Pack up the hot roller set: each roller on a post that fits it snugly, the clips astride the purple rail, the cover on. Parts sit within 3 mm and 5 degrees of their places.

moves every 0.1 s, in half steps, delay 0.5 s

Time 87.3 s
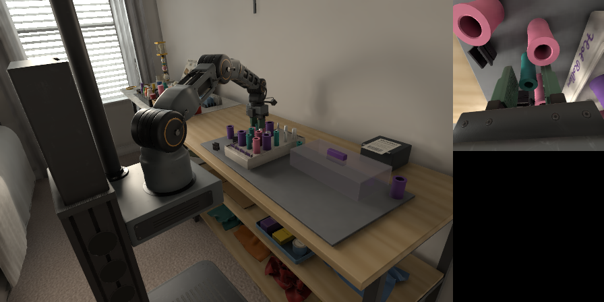C525 R526615549500600500567500426035e485534482

R500500500500500500494
hold
hold
R502478498
R507454493
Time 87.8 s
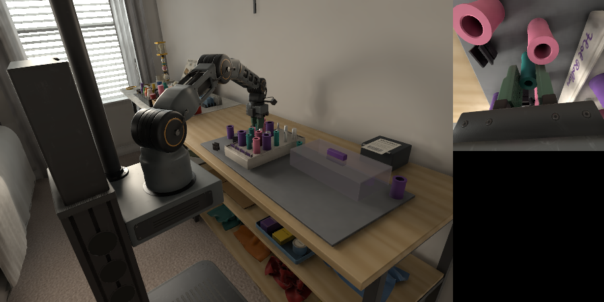C525 R526615549500600500567500426022e485534482

R520432481
R532428470
R545432458
R554442451500498500500
R560454446
R558462446
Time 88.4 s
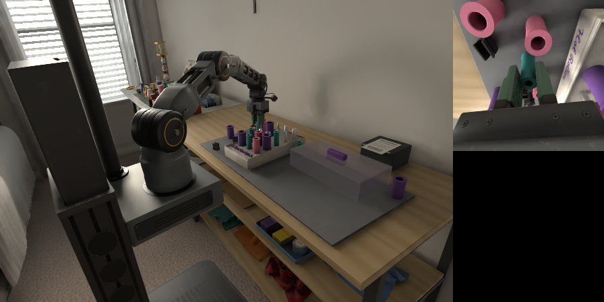C525 R527609548500600500567500426022e484532481

R549474456
R538486465
R524498479
R511502491
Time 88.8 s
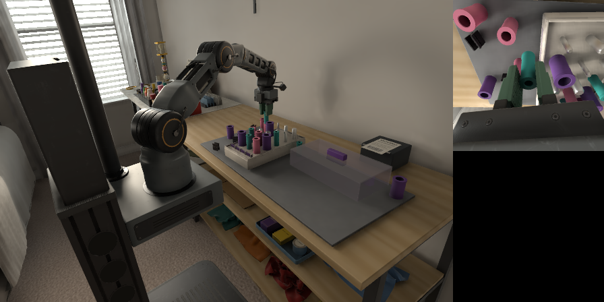C525 R537595539500600500567500426022e487524475

R502504500
hold
hold
hold
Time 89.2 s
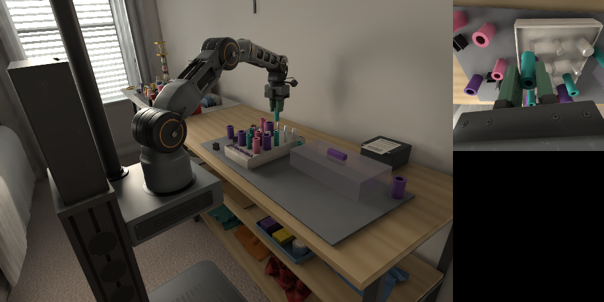C525 R546591530500600500567500426022e491521470

R500506498
R500512498
R502516498
R500520500
R500530500
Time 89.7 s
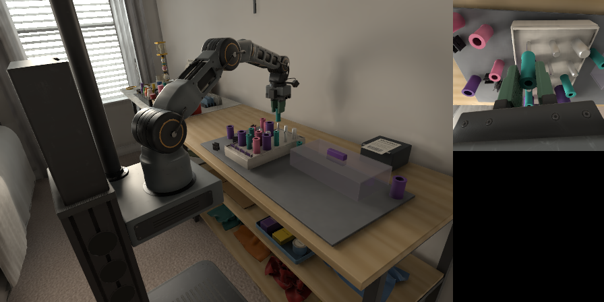C525 R547591530500600500567500426022e491522469

R500540500
R500544500
R500540500
R500530500
